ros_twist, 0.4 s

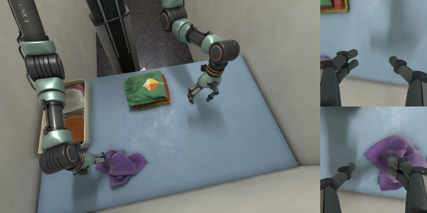R 569 -378 71, 5 2 -100, 2 100 2, 62, tips 0 -45 146, 12 34 147, -12 34 147. L 555 152 157, 17 -24 -96, 39 91 -16, 61, tips 0 39 146, 12 -38 147, -12 -38 147. Base. Camera 729 -149 760, -35 20 -92, 49 87 0

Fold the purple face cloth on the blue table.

right_twist: {linear: {x: 0.001, y: -0.001, z: -0.006}, angular: {x: 0.00, y: 0.00, z: 0.00}}
right_gripper: {position: 0.046}
right_thumb: {thumb_x: 0.000, thumb_y: 0.023, thumb_z: -0.004}
right_index: {index_x: 0.000, index_y: -0.022, index_z: -0.003}
right_middle: {middle_x: 0.000, middle_y: -0.020, middle_z: -0.004}
left_twist: {linear: {x: 0.000, y: 0.000, z: 0.000}, angular: {x: 0.00, y: 0.00, z: 0.00}}
left_gripper: {position: 0.061}
left_thumb: {thumb_x: 0.000, thumb_y: 0.000, thumb_z: 0.000}
left_index: {index_x: 0.000, index_y: 0.000, index_z: 0.000}
left_middle: {middle_x: 0.000, middle_y: 0.000, middle_z: 0.000}
cmd_vel: {linear: {x: 0.000, y: 0.000}, angular: {z: 0.000}}
